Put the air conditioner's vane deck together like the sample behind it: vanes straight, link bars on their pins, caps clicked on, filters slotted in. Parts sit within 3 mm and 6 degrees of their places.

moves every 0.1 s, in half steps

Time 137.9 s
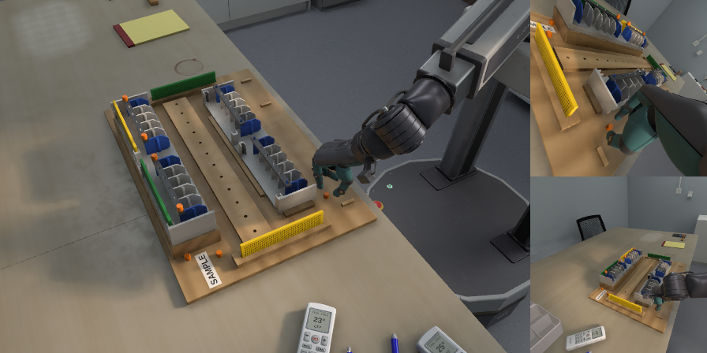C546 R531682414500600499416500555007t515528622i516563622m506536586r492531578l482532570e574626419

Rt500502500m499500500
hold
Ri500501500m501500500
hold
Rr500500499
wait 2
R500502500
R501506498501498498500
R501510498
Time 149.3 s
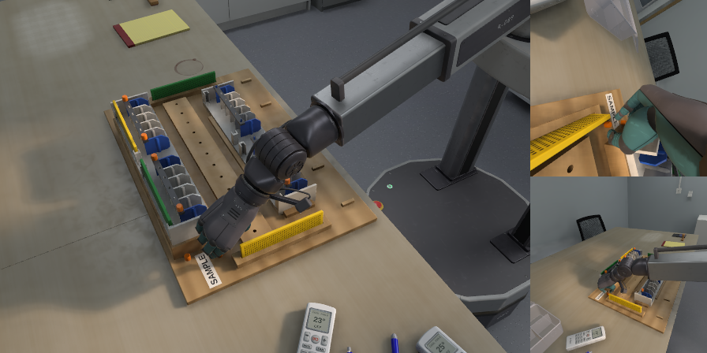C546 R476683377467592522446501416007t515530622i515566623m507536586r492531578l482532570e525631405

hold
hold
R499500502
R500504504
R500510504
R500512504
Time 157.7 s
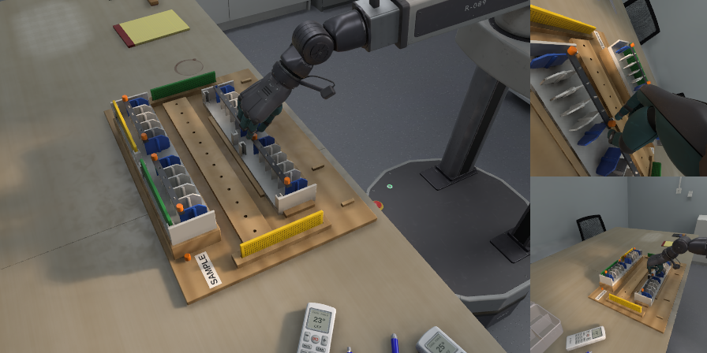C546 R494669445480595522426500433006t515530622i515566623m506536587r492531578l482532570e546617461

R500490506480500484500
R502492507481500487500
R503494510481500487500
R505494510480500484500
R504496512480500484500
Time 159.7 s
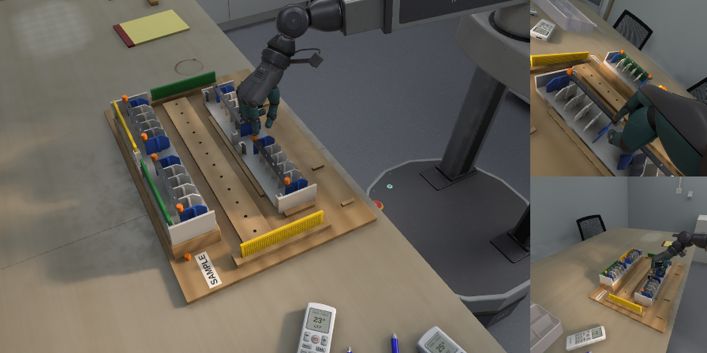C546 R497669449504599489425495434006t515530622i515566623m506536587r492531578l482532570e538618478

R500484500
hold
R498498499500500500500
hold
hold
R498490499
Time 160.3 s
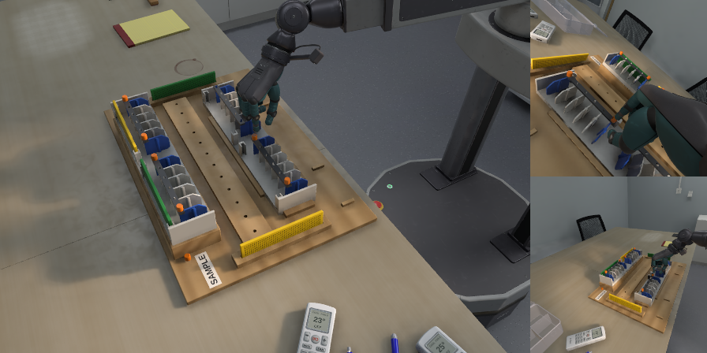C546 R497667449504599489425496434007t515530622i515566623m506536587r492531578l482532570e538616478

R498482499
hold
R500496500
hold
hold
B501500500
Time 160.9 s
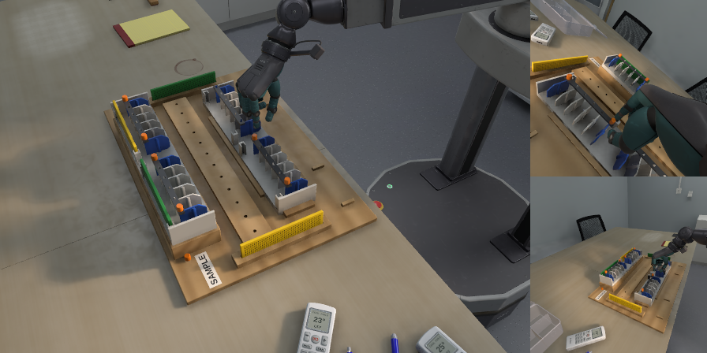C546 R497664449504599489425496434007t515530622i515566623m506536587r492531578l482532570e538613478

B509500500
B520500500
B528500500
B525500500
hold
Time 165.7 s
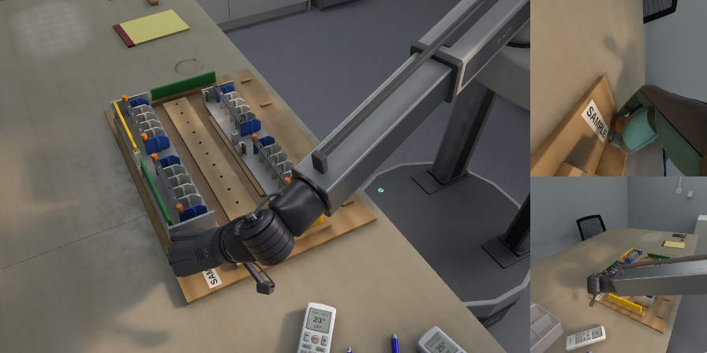C546 R462687375476574562407501462006t515530622i515565623m506536587r492531578l482532570e517641373

Rt501505500i501495499
Rt500505500i500498500
Rt500504500i499503501
Rt500504500i500502501
Rt500505500i500498500
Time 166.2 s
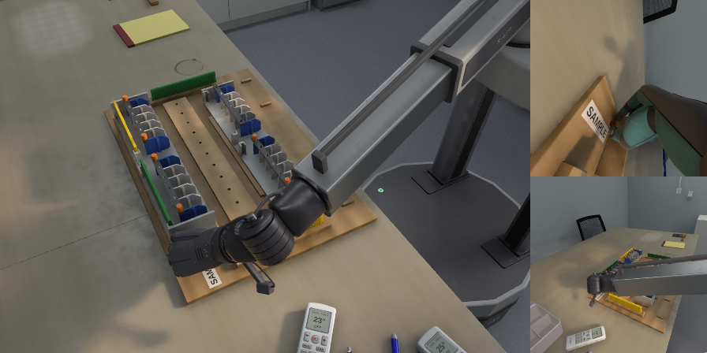C546 R462687375476574562407501462000t515537622i516563622m506536587r492531578l482532570e517641373

Rt500505500i501495499
Rt500501500i500499500
Rt500505497i500496499m500499498r500500498l501500499
Rt500507497m500498496r500499496l501499497
Ri501495499m500498496r500499496l501499496
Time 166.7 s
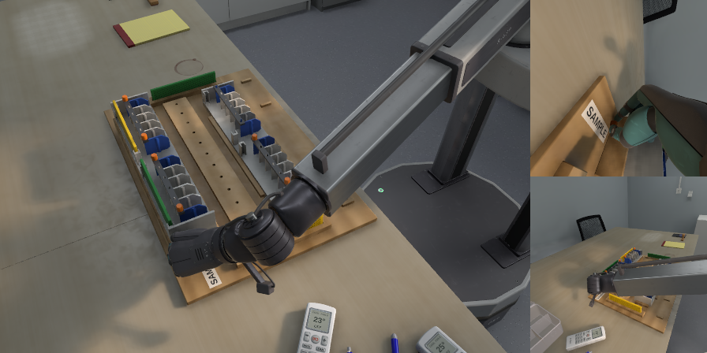C546 R462686375476574562407501462000t515539622i516562622m506536586r492531577l482532569e517641373

Rm500498496r500499496l501499496
Rt501505498m500498496r500499496l501500497
Rm500498496r500499496l501500497
R499492502t501506498m500498496r500499496
R497470501i500495499m500499496r500499496l501500498
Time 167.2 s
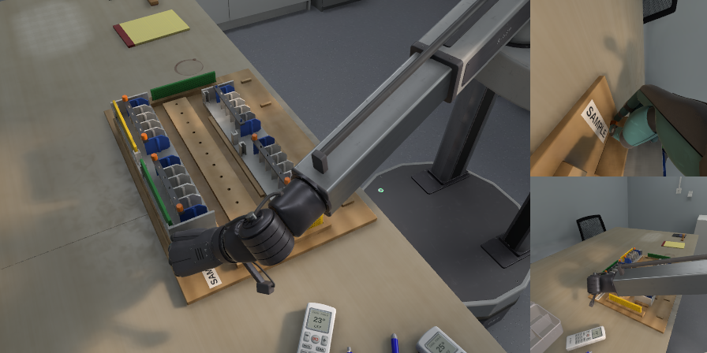C546 R462686375476574562407501462000t516539622i516562622m506534581r492529571l483531563e517640373

R498444499m500499496r500500497
R499418502
R500400504t500505498i501494499m501499496r500500498
R504394518
R508402537
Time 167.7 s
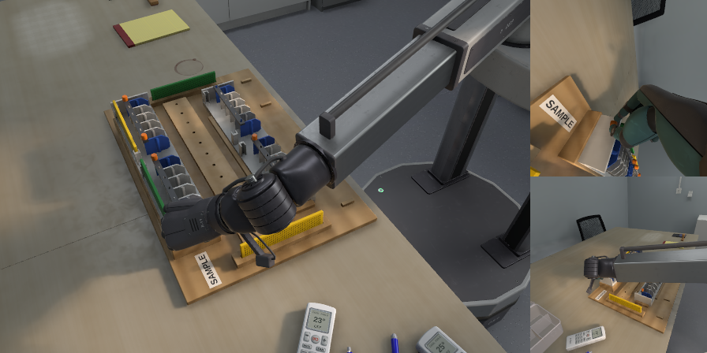C546 R463664376475575562407501462000t516539622i516561622m507533576r492529569l483531561e518621375

R518434568500502500500
R523466594
R526488608
R528496610
R528500608
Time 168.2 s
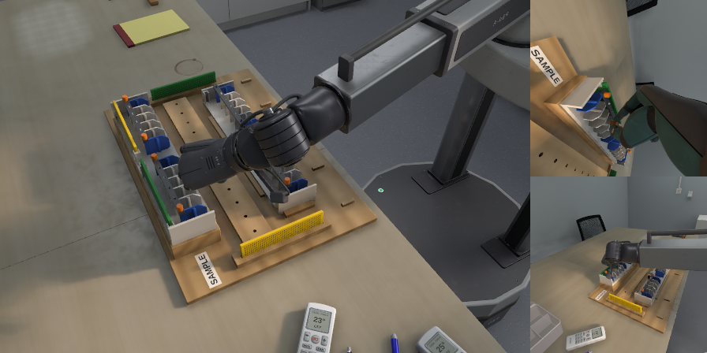C546 R469655399476575562407501463000t515539622i516561622m507533576r492529569l483531561e525613397

R528500608
R528500610
R528500608
R528500608
R528500608
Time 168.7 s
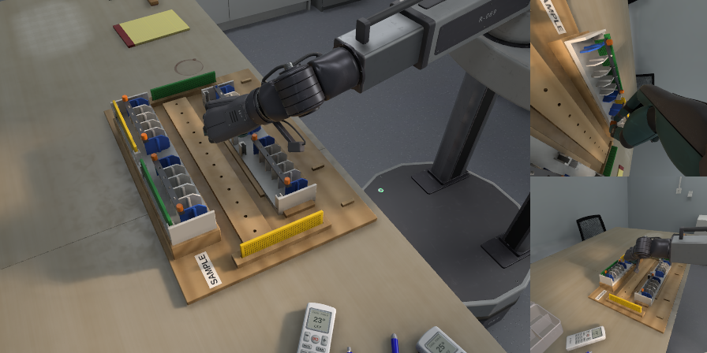C546 R477655428476575562407500463000t515539622i516561622m507533576r492529569l483531561e535613423

R528502608
R528504608
R527508606
R523520594
R515542563
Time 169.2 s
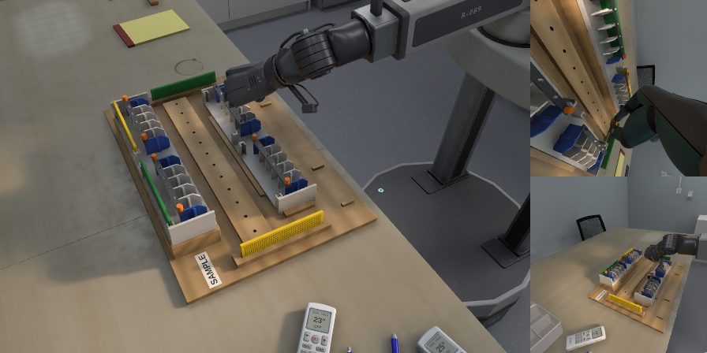C546 R485657456476575562407500463000t515539622i516561622m507533576r492529569l483531561e544614447

R508556531
R500552511
R499538504
R498520499
hold
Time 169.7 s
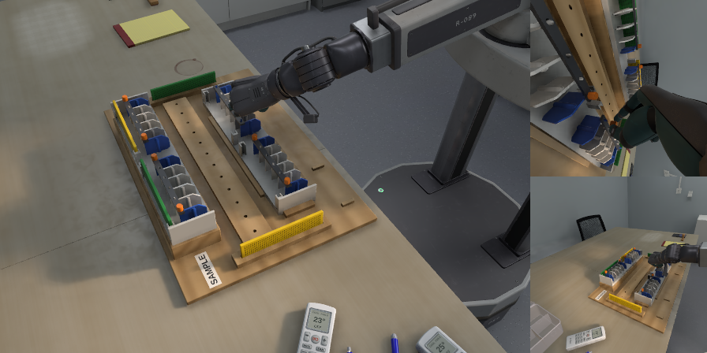C546 R486668460476574562407501463000t515539622i516561622m507533576r492529569l483531561e545623450

hold
hold
R498502499
R499504497
R500506496
R500506496
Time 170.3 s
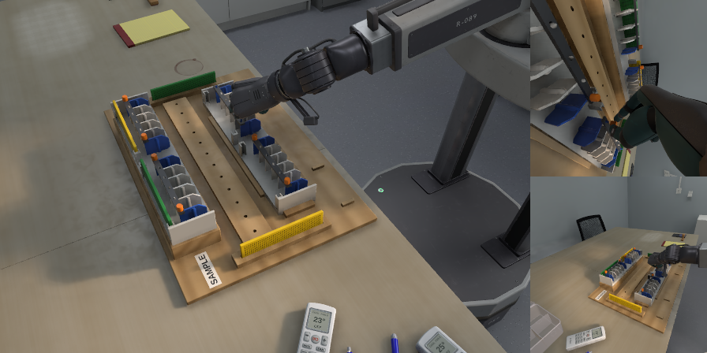C546 R486669459476574562407501463000t515539622i516561622m507533576r492529569l483531561e545623450

R500508496
R499510497
R498510499
R497510501
R497508501
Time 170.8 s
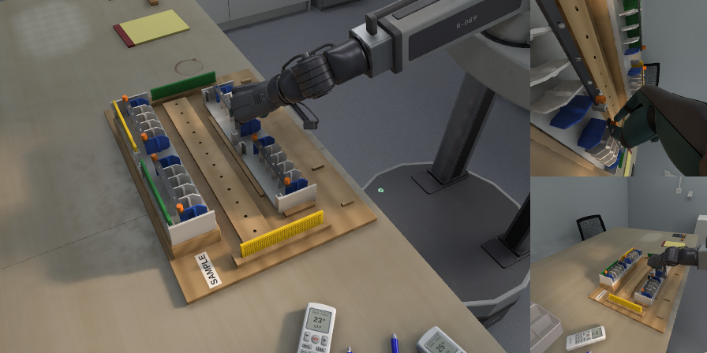C546 R486671459476574562407501463000t515539622i516561622m507533576r492529569l483531561e545625449

hold
hold
Rt501505498i500496499
Rt500502499i500498499r500500499
Rt500499500i501500500r500500501
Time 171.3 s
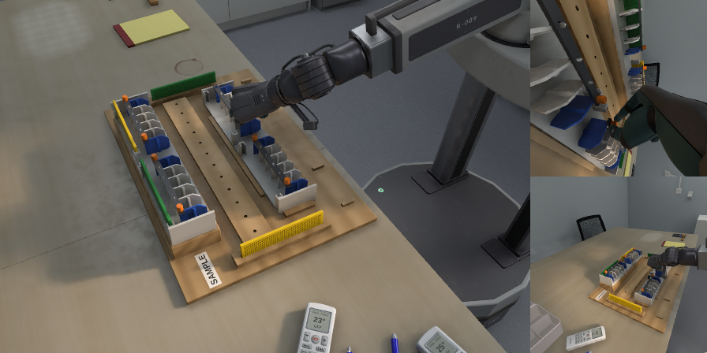C546 R486671459476574562407501463000t515538622i516561622m507533576r492529569l483531561e545625449

Ri500501500r499500500
Ri500501500r500500499
Rt500499500i499501500r500500499
Rt500498500i499502500
Rt500493500i499505501m500501502r500500501l500500501
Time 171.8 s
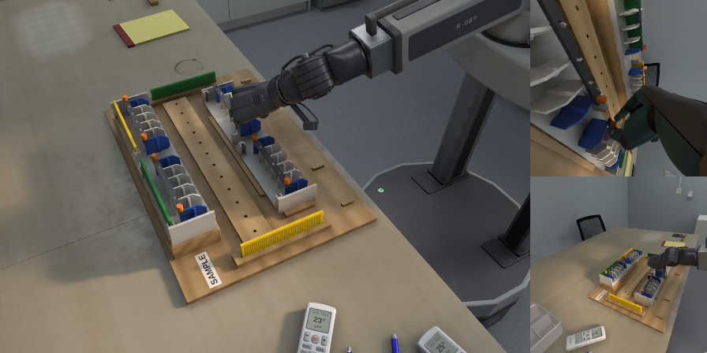C546 R486671459476575562407501463000t515536622i516563622m507533576r492529569l483531561e545626449

Rt500493500m499502506r499501503l499501504
Ri500502500m499502508l499501505
Rt500497500m500501503r499501503
Rm500501503r500501503
Rm500501503r500501503l500501502
Rm500501504r500501503l500501502
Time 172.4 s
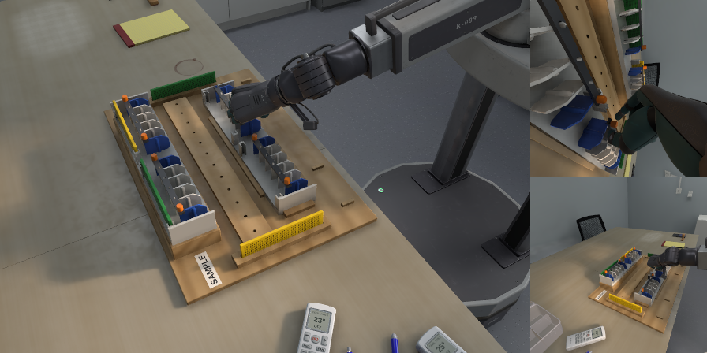C546 R486671459476575562407501463007t515529622i515566623m507536585r491531576l482532567e545626449

Rr500500503l500500504
Rm500501502r500500502
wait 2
R499496502489500496500
R499490504474500490500
R498486506466500488500
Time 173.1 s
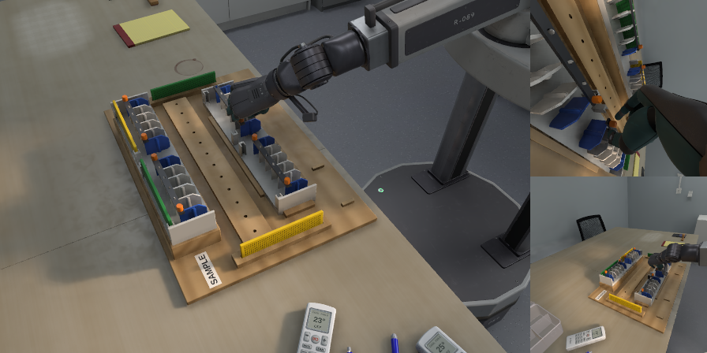C546 R486670459479582553407500463007t515529622i515566623m507537587r491531578l482532570e544623452

R498486506462500486500
R499486508461500486500
R502490511462500488500
R506492513462500488500
R507494511462500486500
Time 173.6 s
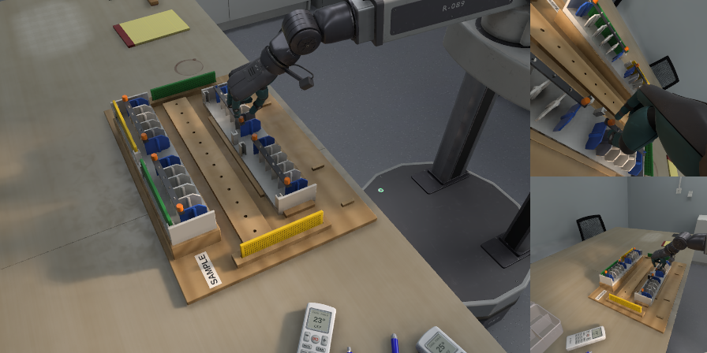C546 R488668460490597521407498463007t515529622i515566623m507537587r491531578l482532570e541616466

R507496511462500486500
R506498513462500488500
R506500513462500488500
R506502513462500488500
R504504508472500490500
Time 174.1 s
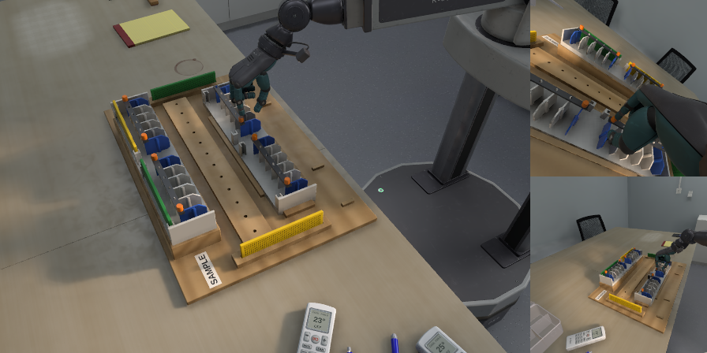C546 R490667462500599488407496464007t515529622i515566623m507537587r491531578l482532570e539616481

R501506503
R498514499
R498520499
R498522499
R500528500
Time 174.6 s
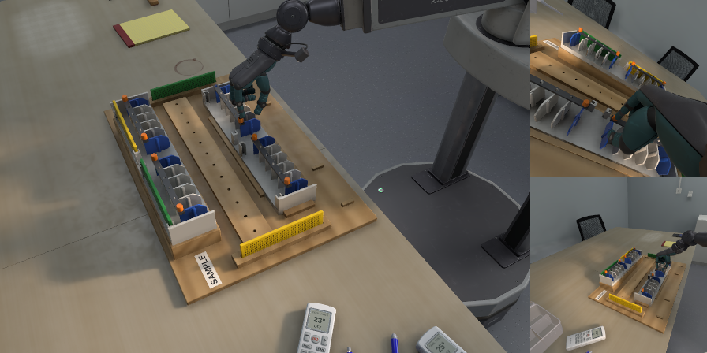C546 R490669462500599484407495464007t515529622i515566623m507537587r491531578l482532570e538618484

R500530500501498498500
hold
R498518499
R501504498
R501494498i499500500
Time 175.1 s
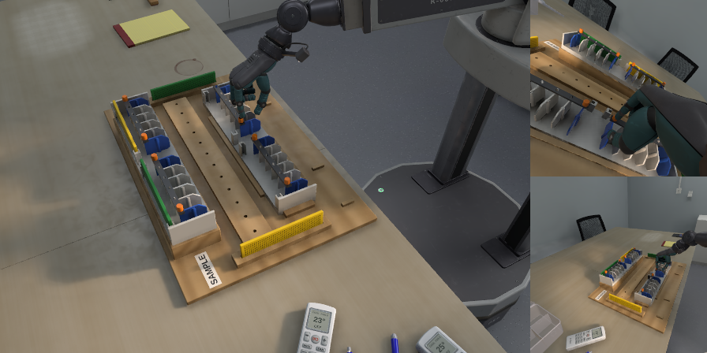C546 R490669462500599484407494464007t515529622i515566622m507537587r491531578l482532570e538618484

R500486500
R498486499
hold
R498498499
hold
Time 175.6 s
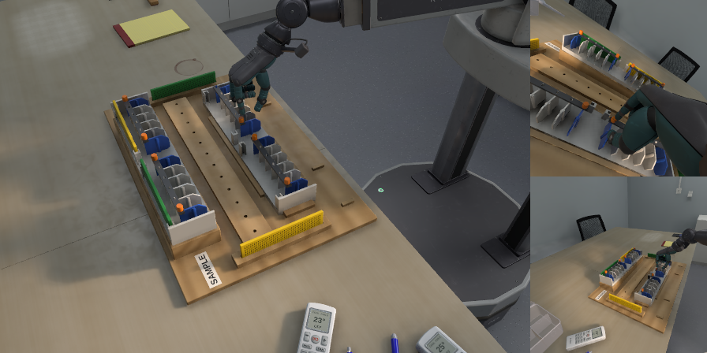C546 R490667462501599485407496463007t515529622i515566623m507537587r491531578l482532570e538616484

hold
R498494499
R498486499
R498486499
hold
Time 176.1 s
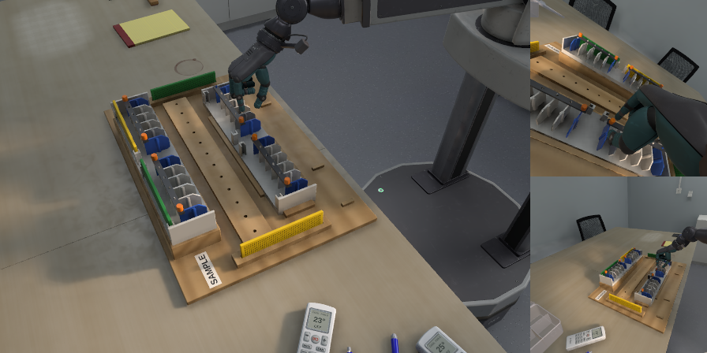C546 R490664462501599485407496463007t515529622i515566623m507537587r491531578l482532570e538614484

R500500500
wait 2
R498500499
B500498500
B502488500
B505472500
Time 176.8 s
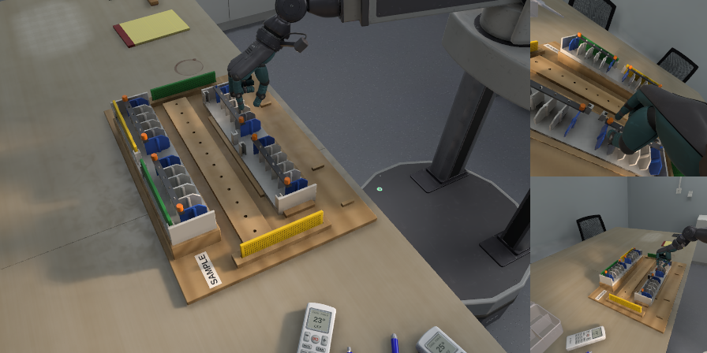C546 R489664464501599485407496463007t515529622i515566623m507537587r491531578l482532570e537614485

B508458500
B509452499
B509454499
B507465500
B504480500
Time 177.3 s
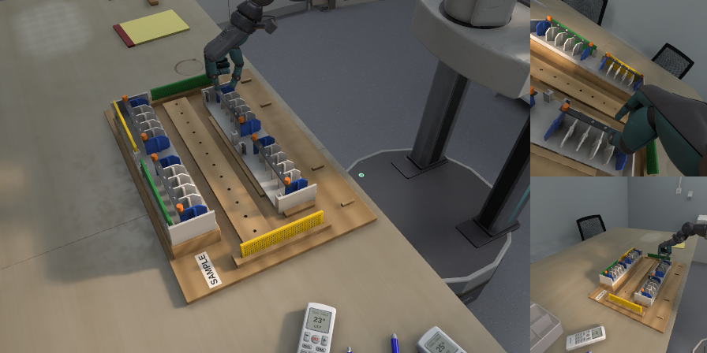C546 R474665483502599485407496464007t515529622i515566623m507537587r491531578l482532570e523614503

hold
hold
hold
hold
hold
